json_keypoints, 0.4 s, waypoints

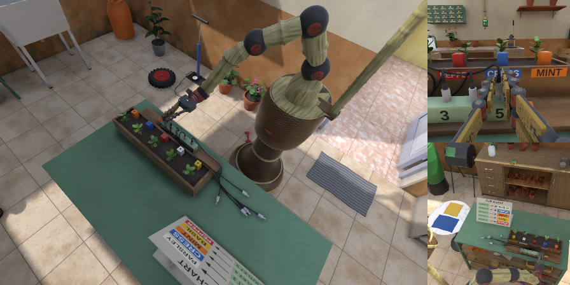R 649 -388 87, 100 10 1, 10 -100 3, 12. Base. Camera 985 222 920, -43 -34 -84, -73 68 9
{"arm": {"points": [530.0, -399.0, 86.0, 647.9, -371.4, 86.3, 651.0, -403.6, 87.2]}, "base": [0.0, 0.0, 0.000]}

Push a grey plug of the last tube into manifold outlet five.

{"arm": {"points": [528.7, -398.6, 66.4, 647.2, -377.1, 66.5, 649.1, -397.0, 67.0]}, "base": [-0.2, 0.0, 0.000]}
